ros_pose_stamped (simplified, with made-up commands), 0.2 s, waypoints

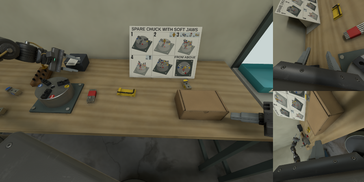R 478 -215 138, 18 83 -53, -11 -52 -85, 0. L 527 546 133, 63 -51 -58, -67 2 -75, 53. Base. Head 22 47. Camera 124 30 527, 63 25 -73, 37 -93 0
right_pose: {position: {x: 0.4782, y: -0.2152, z: 0.1380}, orientation: {x: -0.870, y: 0.091, z: -0.051, w: 0.481}}
right_gripper: {position: 0.0000}
left_pose: {position: {x: 0.5267, y: 0.5460, z: 0.1334}, orientation: {x: -0.540, y: 0.706, z: -0.446, w: 0.107}}
left_gripper: {position: 0.0532}
base: {forward: 0.0000, left: 0.0000, turn_left: 0.000}
head: {pan: 0.380, tilt: 0.819}

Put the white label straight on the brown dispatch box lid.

right_pose: {position: {x: 0.4783, y: -0.2155, z: 0.1379}, orientation: {x: -0.870, y: 0.091, z: -0.051, w: 0.481}}
right_gripper: {position: 0.0002}
left_pose: {position: {x: 0.5249, y: 0.6069, z: 0.1325}, orientation: {x: -0.582, y: 0.662, z: -0.458, w: 0.119}}
